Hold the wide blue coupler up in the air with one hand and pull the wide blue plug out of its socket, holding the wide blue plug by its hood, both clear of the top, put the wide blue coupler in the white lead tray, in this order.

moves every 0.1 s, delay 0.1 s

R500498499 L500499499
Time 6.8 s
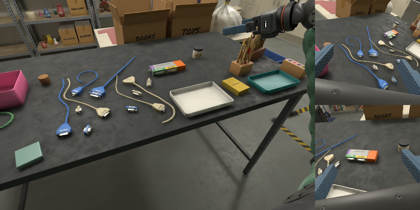C541 R562548399438537569574498567110e643636319 L385543330548526584587496451110e333637226

hold
R499497498 L499499498
R499496498
R500494498e500496500 Le504501498
R500493499e499494499
R499493498e499494500
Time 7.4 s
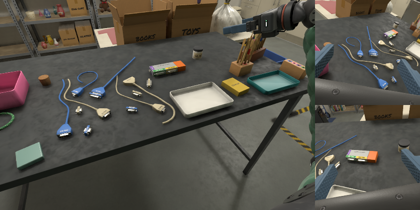C541 R562547399438537569574498567110e643636320 L385545330548526584587496451110e333638226

R499492498e500493501 L500500499e504500496
R500490499e501491501 Le505499495
R500489499e500490500 Le506499495
R500488498e500489500 Le507499494
R499486498e500488501 Le507498493
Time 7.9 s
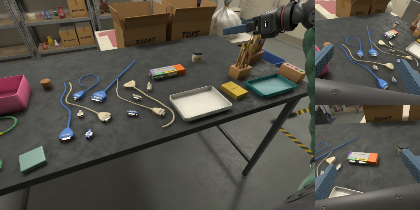C541 R562548399438537569574498567110e643636319 L385549330548526584587496451110e336642223

R499485499e500487501 Le507498492
R500485499e500486501 Le508498492
R500484499e500485500 Le509497491
R499483498e500484500 Le510497491
R499482498e500483500 Le510496490
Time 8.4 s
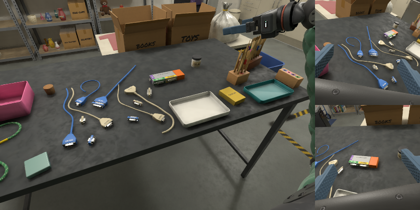C541 R562548399438537569574498567110e643637319 L385557330548526584587496451110e339647218

R500481498e500482501 Le510495489
R500481499e500482501 L499500498e511495489
R500479499e500480501 Le512494489
R499479498e500480500 Le512493489
R499478498e500479501 Le513492488
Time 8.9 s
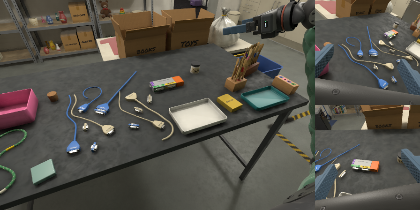C541 R562548399438537569574498567110e643637319 L385567330548526584587496451110e345654212

R499477499e500478501 Le513492488
R500477499e501478501 Le513491488
R500477498e501478501 Le513491488
R500476498e501477502 Le513490489
R499476498e501477502 Le512490489
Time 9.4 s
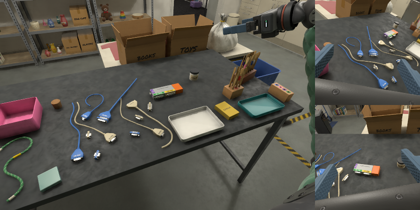C541 R562547399438537569574498567110e643636319 L385579330548526584587496451110e352661204

R499475499e501476503 L500499499e512489489
R499475499e501477502 Le513489489
R500474498e501476502 Le513488489
R500477498e500479501 Le513488489
R499479498e500480500 Le512488490
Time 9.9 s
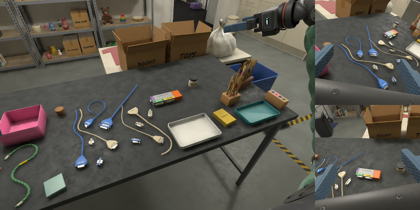C541 R562546399438537569574498567110e643635320 L385590330548526584587496451110e359666197

R499478498e500479501 Le512488490
R499477498e500479501 Le512487491
R499478499e500480500 Le512486490
R500478499e500479500 Le512486491
R500477498e500479501 Le512486491
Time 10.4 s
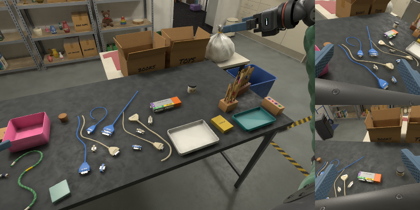C541 R562546399438537569574498567110e643635320 L385602330548526584587496451110e366671190

R499477498e500479501 Le512485491
R499478498e500479500 Le512485491
R499477498e501478501 Le511484492
R500478498e500479501 Le511485492
R500478498e500479501 Le511485493
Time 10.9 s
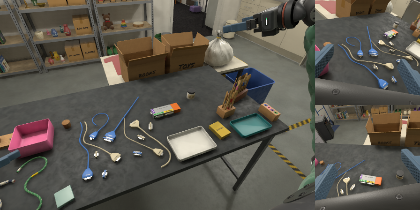C541 R562546399438537569574498567110e643635320 L385613330548526584587496451110e373674184

R499478499e500479501 Le511484493
R499478499e500480500 Le510484493
R499479498e499480500 Le510483494
R499480498e499482499 Le510483494
R500481498e499482498 Le510483495
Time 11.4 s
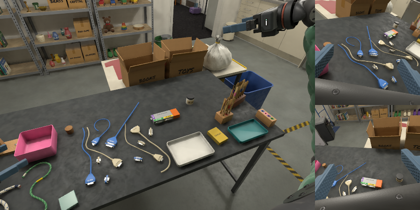C541 R562547399438537569574498567110e643636320 L385625330548526584587496451110e379676179

R500482498e499483498 Le510483495
R499483498e499484499 L499499498e508485496
R499482498e500484501 Le506487497
R499484498e500485501 Le505489498
R499485498e500487501 Le505490499
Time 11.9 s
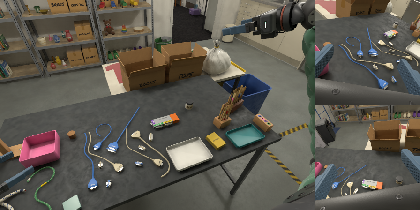C541 R562548399438537569574498567110e642636319 L385634330548526584587496451110e384677175

R500486498e500487501 Le504490499
R500487498e500488500 L500498499e504491500
R499489498e500490500 Le504492500
R499489498e500490501 L500498498
R500490498e500492501
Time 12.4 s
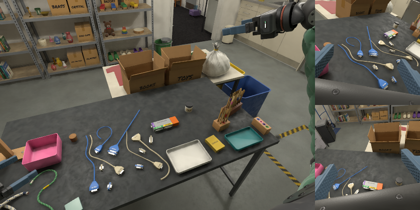C541 R562548399438537569574498567110e643636319 L385641330548526584587496451110e387678173

R500491498e500493501
R499493498e500494501
R499495498
R499495498
hold
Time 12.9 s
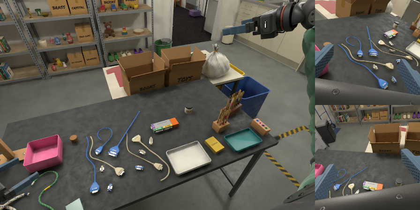C541 R562548399438537569574498567110e642636319 L385643330548526584587496451110e389678172

hold
hold
R494504498501497499491 L504501504500500500469
R486511497501494498482 L511504510500501501466
R476522497500490496500 L519508518499501502500
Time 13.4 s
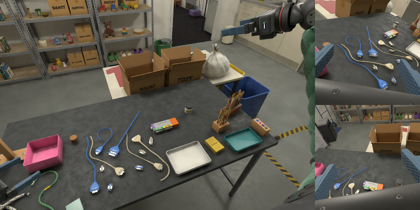C541 R561548399437537568573498568110e642636319 L386644331548526584587496451110e389678173

R468531497501487495490 L526511525498502502500
R464536496501485494500 L530512529498502502500e508508531
R461538495501483494500 L533513531499502502500e512509534
R461538494501482494500 L534514531499502502500e512509535
R462538494501483494500 L532514530498502502500e511509535
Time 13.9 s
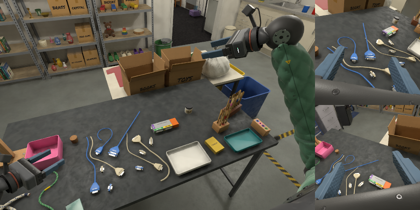C541 R541569397425544549550490586082e639642316 L402652347550530581585498448076e392683186

R462538495502483493500 L532514530498502503500e511507536
R462537495502483493500 L532514530498503503500e512506536
R463537494501483494500 L531513530498502502500
R463539495501483494500e487504512 L529512528498502502500
R463539495501483494500e484505515 L522509520
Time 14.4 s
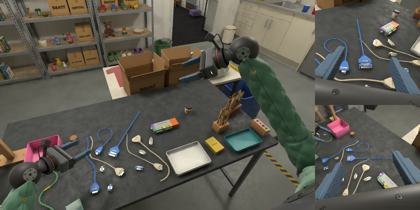C541 R521591395419553525518483597082e635644317 L421660365552536577583499444076e399687203

R463538495501483493500e482503517 L513505512500501501500
R462538494501483493500e480503518 L506501504
R463538494501483494500e477504519
R464539495501483494500e475506520
R466537496502483493500e472506520
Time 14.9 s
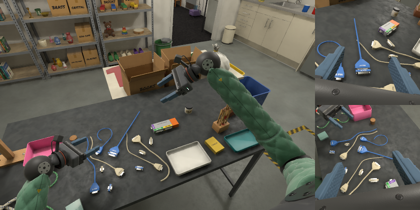C541 R500613393422562499484481597082e626647326 L426663369553537576582500443076e402688209

R466537496502484493500 L500498499
R465538496501484494500
R466538496501483494500
R465539496501483493500e461507521
R465537497502484493500e460507519
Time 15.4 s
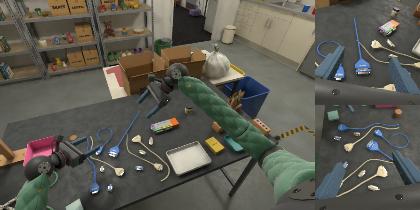C541 R481636392434572477451483586082e611649336 L426663369553537576582500443076e403688209

R465537496502484494500e460504518
R466538496502483494500e459502518
R466539497501483493500e457502518
R467537498501484493500e456501517
R466537497502484494500e454500516
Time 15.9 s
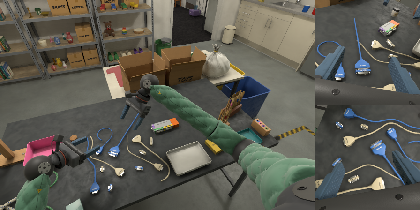C541 R462658391454579460425490565082e590652345 L426662369553537576582500443076e403688209

R467537497502484494500e454498515
R468537498502484493500e452497515
R470536498502485494500e454497511
R474537496502487495500
R483535495501492497500
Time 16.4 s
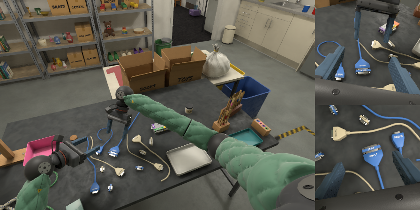C541 R445680390477584451408498539082e567651352 L427662369553537576582500443076e404688209

R490531494501496499500
R496524494
R499515495 L501499499
R500506498
hold
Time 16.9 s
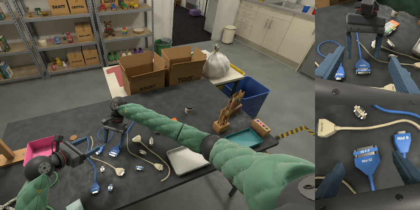C541 R441694388482585450406500533082e560653351 L427662369553537577582500443076e404688209

hold
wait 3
R501497498 L501497498
hold
hold
hold
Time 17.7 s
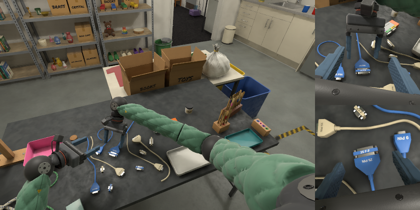C541 R441694388482585450406500534082e560653351 L427662369553537576582500443076e404688209

R501503498500500499496
R501509496500500499493
R501514494e494506494
R502518494e494508493
R502518495
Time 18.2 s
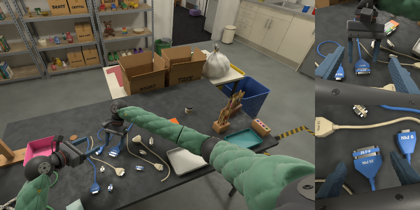C541 R441699386483585450406500534075e560654350 L427662369553537576582500443076e404688209

R501514498500500500500
R500509499
R501506499500500500497
R501503499
hold
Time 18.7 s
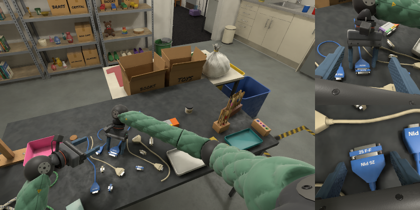C541 R442705386483585450406501534073e560656348 L427662369553537576582500443076e404688209

hold
R500498499500500500460
R500498499500500500460
R501499499500500500460
R501499499500500500490
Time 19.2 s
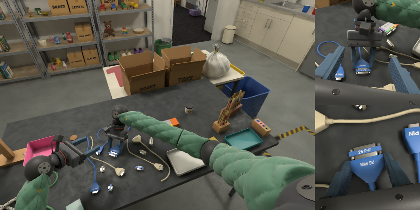C541 R442706386483585450406501534054e560656348 L427662369553537576582500443076e404688209

R500498499500500500490
R500498499500500500490
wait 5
R501494499
R501489500
R500480500498502501500
R500472500495503503500 L501499499
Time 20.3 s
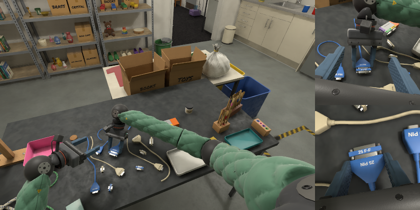C541 R442704386483585450406501534054e560656348 L427662369553537576582500443076e404688209

R500467501492506504500e498500500 L503499502
R500465502490508505500e497502498 L505501505
R500464502488509506500e498503497 L508503509499500500500
R501464503487509507500e498503497 L511505512
R500466502488509506500 L513505514
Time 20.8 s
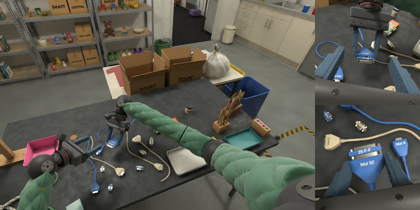C541 R442686387469574440411499545054e562656348 L429663371553537576582500443076e405688211

R500468502489508505500 L512505514
R500476502492506504500 L509504510
R500484501494504503500 L506502506
R500491499
L500499499
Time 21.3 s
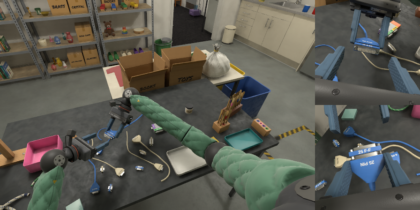C541 R442672389455560433417500556054e563658346 L434666378553538576582500443076e408688217

hold
hold
R500498499500501500500
hold
hold
